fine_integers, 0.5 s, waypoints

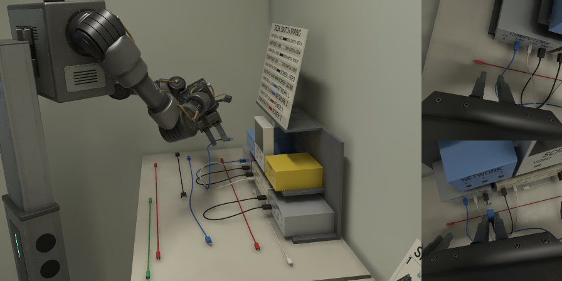R 604 -97 974, 35 -24 -91, -55 -83 0, 13. L 669 61 908, 36 -22 -91, -52 -85 0, 25. Base. Camera -459 -1422 1486, 57 76 -29, 79 -61 -5
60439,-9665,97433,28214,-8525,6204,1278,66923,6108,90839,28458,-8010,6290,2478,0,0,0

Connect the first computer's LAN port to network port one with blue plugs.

66922,-8816,94867,28437,-8076,6364,31,66927,6135,90843,28452,-8009,6287,2478,1,0,0
